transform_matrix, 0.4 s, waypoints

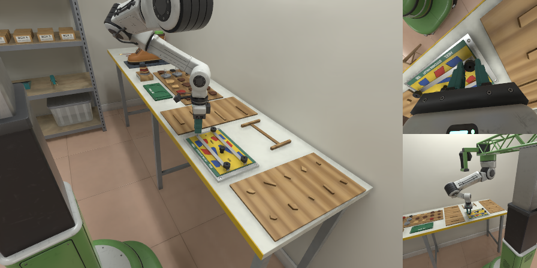R 499 150 916, 0 0 -100, 51 86 0, 26. Base. Camera 20 -512 1450, 50 66 -57, 82 -57 5
matrix: -0.862 0.507 -0.002 0.499 0.507 0.862 -0.003 0.150 0.000 -0.004 -1.000 0.916; gripper: 0.026
base: 0.000 0.000 0.000

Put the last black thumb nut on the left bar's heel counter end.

matrix: -0.862 0.507 -0.002 0.499 0.507 0.862 -0.004 0.150 0.000 -0.004 -1.000 0.913; gripper: 0.000
